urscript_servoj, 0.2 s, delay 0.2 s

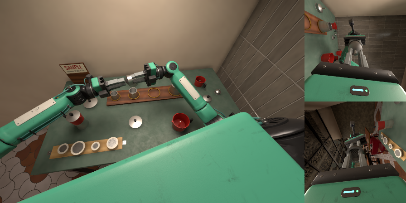R joints 21 25 -17 105 112 -68 29, 541 -80 311, 1 100 1, -1 1 -100, 22. L joints 57 40 -76 104 -23 28 -15, 540 -34 311, 1 -100 1, -20 0 98, 20. Torso joints 785. Base. Camera 123 -26 715, 53 -21 -82, -36 -93 0
servoj([0.3716, 0.4368, -0.2902, 1.8289, 1.9535, -1.1947, 0.4983]) # right
rq_move(204) # right
servoj([1.0002, 0.6928, -1.3188, 1.8216, -0.4016, 0.4845, -0.2559]) # left
rq_move(209) # left
set_torso([0.785])
set_base([0.000, 0.000, 0.0000])

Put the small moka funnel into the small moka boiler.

servoj([0.3722, 0.4431, -0.2871, 1.8276, 1.9553, -1.1996, 0.4967]) # right
rq_move(199) # right
servoj([0.9977, 0.7006, -1.3150, 1.8233, -0.3996, 0.4913, -0.2570]) # left
rq_move(196) # left
set_base([0.000, 0.000, 0.0002])
